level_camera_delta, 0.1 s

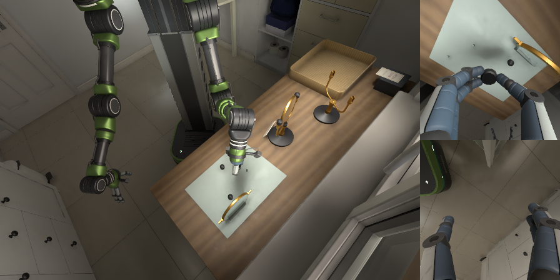R -580 956 369, 0 100 0, -11 0 -99, 126, tips 0 -75 146, 12 74 147, -12 74 147. L 12 765 361, -1 100 0, -26 -1 -97, 21, tips 0 19 145, 12 -19 146, -12 -19 146. Base. Camera 946, -11 83 54, 99 13 0

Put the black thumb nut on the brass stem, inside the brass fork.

R500500500 L554470528500486499485t500491497i500507498m500508498 B500500500
